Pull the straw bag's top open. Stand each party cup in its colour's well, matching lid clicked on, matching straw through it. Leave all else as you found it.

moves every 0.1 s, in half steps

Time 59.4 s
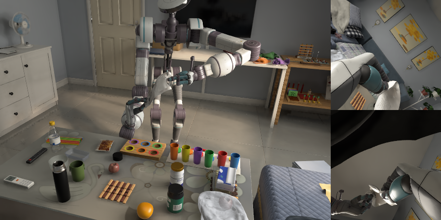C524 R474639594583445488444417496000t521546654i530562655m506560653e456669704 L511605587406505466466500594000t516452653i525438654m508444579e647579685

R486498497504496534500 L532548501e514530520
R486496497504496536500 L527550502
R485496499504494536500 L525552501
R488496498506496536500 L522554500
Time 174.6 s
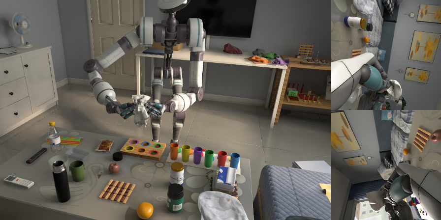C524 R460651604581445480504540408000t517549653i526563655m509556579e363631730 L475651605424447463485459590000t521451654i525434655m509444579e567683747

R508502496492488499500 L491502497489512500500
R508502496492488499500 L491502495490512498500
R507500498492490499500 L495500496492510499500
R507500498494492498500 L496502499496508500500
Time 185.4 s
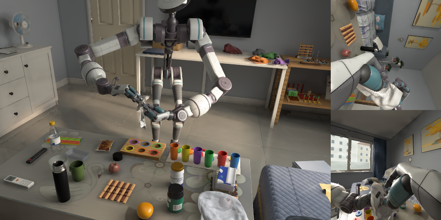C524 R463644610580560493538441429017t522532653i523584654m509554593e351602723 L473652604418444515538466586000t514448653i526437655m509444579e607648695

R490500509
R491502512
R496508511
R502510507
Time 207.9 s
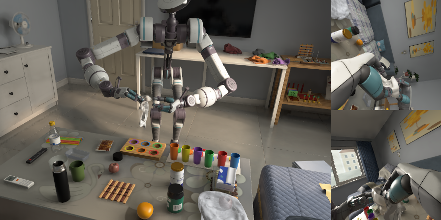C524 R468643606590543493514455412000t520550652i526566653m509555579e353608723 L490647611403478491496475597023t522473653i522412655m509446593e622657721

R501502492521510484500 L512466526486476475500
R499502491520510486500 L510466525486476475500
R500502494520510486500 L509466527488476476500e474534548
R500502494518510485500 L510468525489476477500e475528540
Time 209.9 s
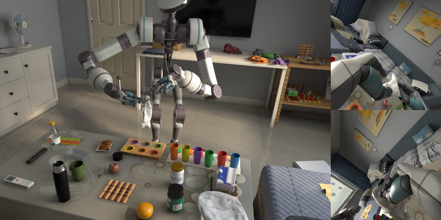C524 R469643600598514486486500401000t520550652i526566653m509555579e355614725 L490632620425537446442500581023t522473653i522412655m509446593e597671726

hold
L499506491499506504500t499497500i500502500
L501516481495512509500t500495499i501503499
L503526469493520514500t500492499i501507499m500500498
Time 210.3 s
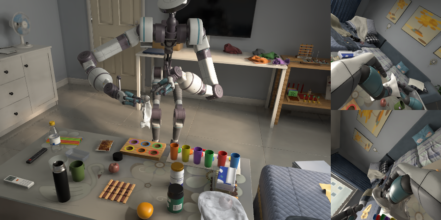C524 R469643600598514486486500401000t520550652i526566653m509555579e355614725 L489634618420533449446500584019t521469653i523414654m509446593e600671727

L501530464489526517500t500499500i500501500m499500500e554482505
L499530461489526519500e547480500
L498528465491522518500m500500501e533484497
L492520476493514512500e511492493
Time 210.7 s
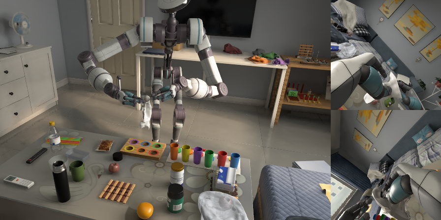C524 R469643600598514486486500401000t520550652i526566653m509555579e355614725 L489640610409519462461500592018t521469653i523415655m508446593e609667727

L482512485
R498500499 L476508489499502502500
L476504491
L478504492
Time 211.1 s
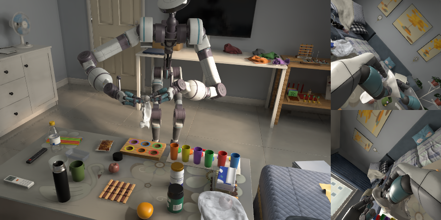C524 R469643600598514486486500401000t520550652i526566653m509555579e355614725 L484641608408517464463500593019t521469653i523414655m509446593e606668725

L478504492
L481504493
L488502493
L495500496
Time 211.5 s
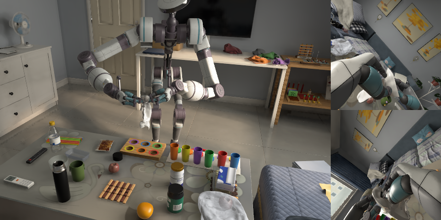C524 R469643600598514486486500401000t520550652i526566653m509555579e355614725 L480642607408517464463500593019t521469653i523414655m509446593e601669724

L498500499
hold
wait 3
Lt500496500i500503500
Lt500494500i500505500
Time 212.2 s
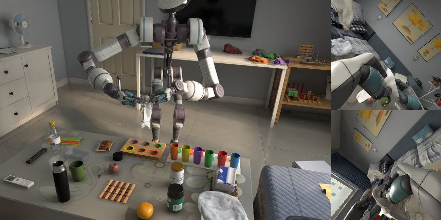C524 R469643600598514486486500401000t520550652i526566653m509555579e355614725 L480642607409517463463500593018t521469653i523415655m509446593e601669724

L498500499
Lt500495500i501505500
Lt500496500i501505500
Lt500496500i501505500
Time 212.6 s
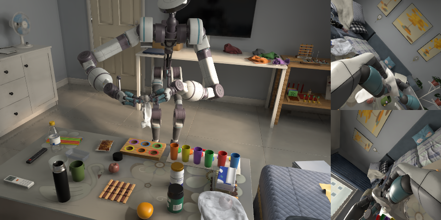C524 R469643600598514486486500401000t520550652i526566653m509555579e355614725 L480642607409517464463500593008t521462653i523421655m509446593e601669723

Lt500496500i500505500
Lt500495500i500505500
Lt500495500i500505500
Lt500495500i501505500
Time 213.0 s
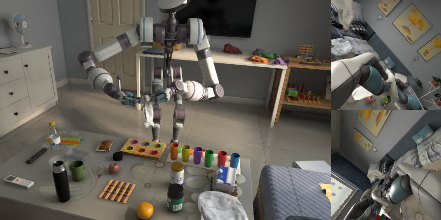C524 R469643600598514486486500401000t520550652i526566653m509555579e355614725 L480642607409517463463500593000t522457653i524427655m509446593e601669723

Lt500495500i501505500
Lt500495500i501506500
Lt500495500i501506500
Lt500494499i501506499
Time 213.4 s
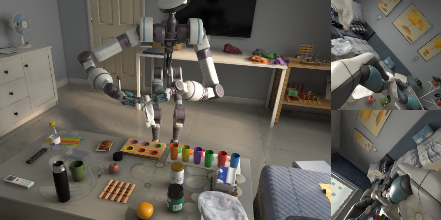C524 R469643600598514486486500401000t520550652i526566653m509555579e355614725 L480642607409517463463500593000t522452654i525432656m509446593e601669723

Lt500494499i501507498
Lt500492498i500505498
Lt501482494i502518494m500500498
Lt503471488i505530487m500501496
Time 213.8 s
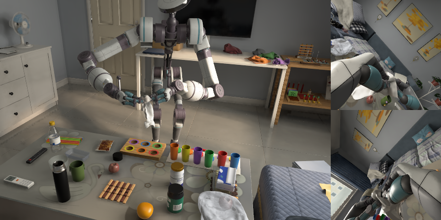C524 R469643600598514486486500401000t520550652i526566653m509555579e355614725 L480642607409517463463500593000t521451654i524432656m509446592e601669723

Lt504464483i507537482
Li507537482m500500496
Lm500500496
L498500499t504464483m500500496
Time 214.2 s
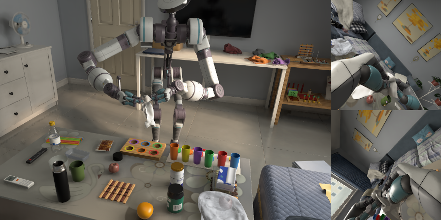C524 R469643600598514486486500401000t520550652i526566653m509555579e355614725 L480642607409517463463500593000t522451654i525433656m509446587e601669723

Lm500500496
L498500499m500500496
Lm500500496
L498500499m500500496
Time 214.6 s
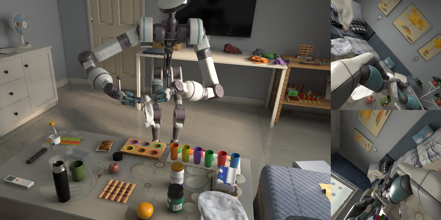C524 R469643600598514486486500401000t520550652i526566653m509555579e355614725 L479642607409517464463500593000t522451654i525433656m509446582e600669723

Lm500499497
hold
Lm500498499
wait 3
R497500501 L503500499
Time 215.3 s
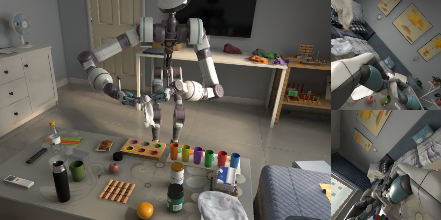C524 R469643600598514486486500401000t520550652i526566653m509555579e355614725 L479642606409517464463500593000t522451654i525433656m509444579e600669723

R495500502 L507500498
R490500503 L510500497
R489500502 L512500496e514492497
R488500504 L512500496e517492496
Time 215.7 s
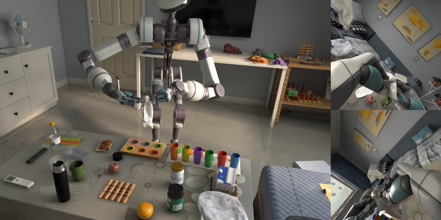C524 R466643601598514486486500401000t520550652i526566653m509555579e354613726 L482642606409517463463500593000t522451654i525433656m509444579e602668723

R488500504 L512500496
R490500503 L510502497
R493500502 L507500498
L504500500
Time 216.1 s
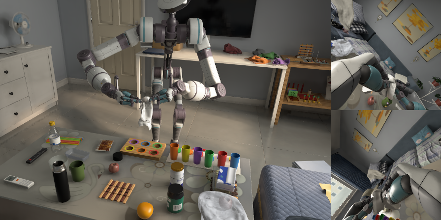C524 R465643602598514486486500401000t520550652i526566653m509555579e354612727 L483642605409517463463500593000t522451654i525433656m509444579e604667723

hold
hold
hold
hold
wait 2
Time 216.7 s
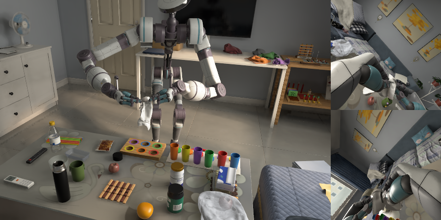C524 R465643601598514486486500401000t520550652i526566653m509555579e354612727 L483642605409517463463500593000t522451654i525433656m509444579e604667723

hold
hold
hold
hold
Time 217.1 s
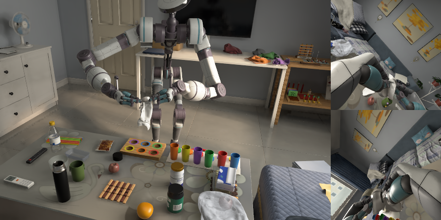C524 R465643601598514486486500401000t520550652i526566653m509555579e354612727 L483642605409517464463500593000t522451654i525433656m509444579e604667723

R497500501 L503500499
R496500500 L504500500
R492500499 L506500500
R491500501 L508500501
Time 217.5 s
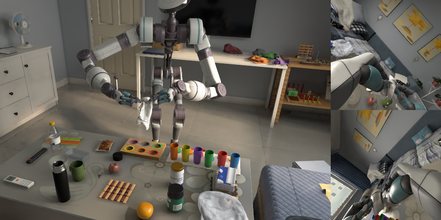C524 R464643602598514486486500401000t520550652i526566653m509555579e353612727 L484642605408517464463500593000t522451654i525433656m509444579e605667723

R491500501 L509500499
R494500500 L507500498
Ri505472486
hold
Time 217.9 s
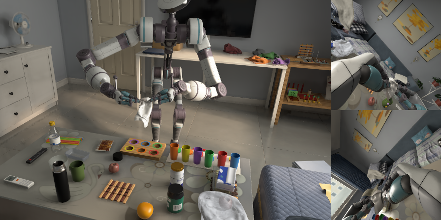C524 R463643602598514486486500401000t520550652i525566653m509555579e353611727 L485642605408517464463500593000t522451654i525433656m509444579e606667723

hold
Rt506529487
hold
hold
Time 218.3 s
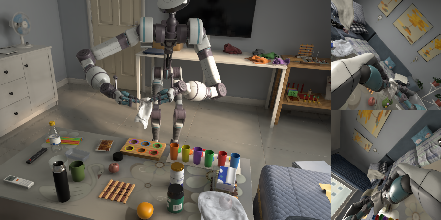C524 R463643602598514486486500401000t519550652i525566653m509555579e353611727 L485642605408517464463500593000t522451654i525433656m509444579e606667723

hold
hold
hold
hold
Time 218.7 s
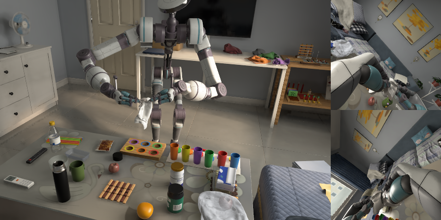C524 R463643602598514486486500401000t519550652i525566653m509555579e353611727 L485642605408517464463500593000t522451654i525433656m509444579e606667723

hold
hold
hold
hold
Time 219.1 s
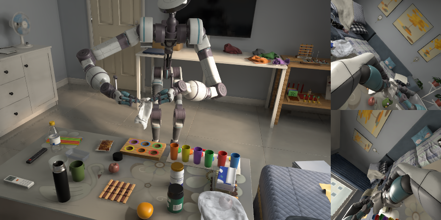C524 R463643602598514486486500401000t519550652i525566653m509555579e353611727 L485642605408517464463500593000t522451654i525433656m509444579e606667723

R500500500
R502500501
R504500500
R504500500t506528487 L502500501
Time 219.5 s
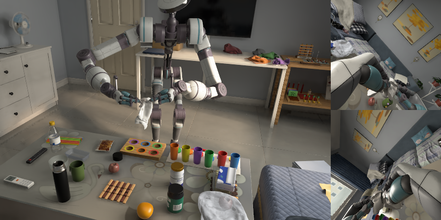C524 R463643602598514486486500401000t519550652i525566653m509555579e353611727 L485642605409517463463500593000t522451654i525433656m509444579e606667723

Rt505519492i504482492m500500502
R502500501t503500499i500501499m500500505
Rt502486501i497514501m500501510
Rt501483502i494517501m500500507
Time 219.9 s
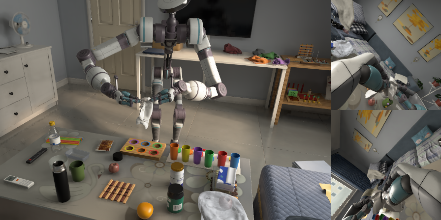C524 R464643602598514486486500401000t521544652i525573654m509555586e353611727 L485642605409517463463500593000t522451654i525433656m509444579e606667723

Rt501484502i496515501m500500507
Rt500493501i499505501m500500503
Rt500499500m500500503
hold
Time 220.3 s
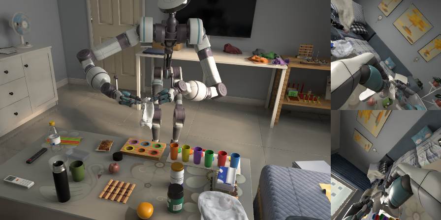C524 R464643602598514486486500401014t522534653i523582655m509555591e353611727 L485642605409517464463500593000t522451654i525433656m509444579e606667723

R500496500500498506500m500499502
R500490500500494511500
R499486497501492513500
R499488497501492515500
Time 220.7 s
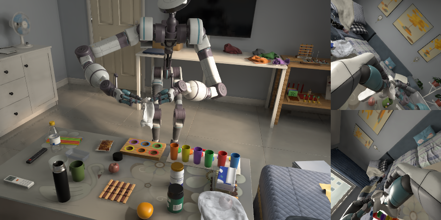C524 R464641601597521490490499401013t522535653i523582655m509554593e351604724 L485642605409517463463500593000t522451654i525433656m509444579e606667723

R498488499500492517500
R498488499500492517500
R498488499501494515500
R498488499501494513500
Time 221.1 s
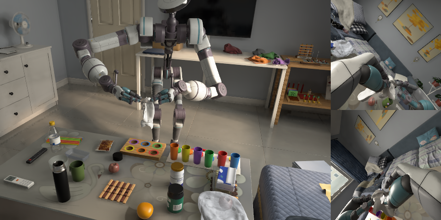C524 R463640602595532494494499400013t522535653i523582655m509554593e350592719 L485642605409517463463500593000t522451654i525433656m509444579e606667723

R498488499501492513500
R498488499501492515500
R499490497501492515500
R499490497501494515500
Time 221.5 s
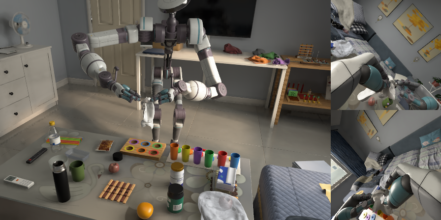C524 R463638601591541499500499400013t522535653i523582655m509554593e349580714 L485642605409517463463500593000t522451654i525433656m509444579e606667723

R501490498501494513500
R500490500501492515500
R500490500501492515500
R499488497501494515500
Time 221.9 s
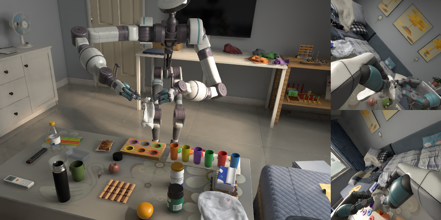C524 R462636602586550504505499400013t522535653i523582655m509554593e350569710 L485642605409517463463500593000t522451654i525433656m509444579e606667723

hold
R498496499500498504500
hold
hold
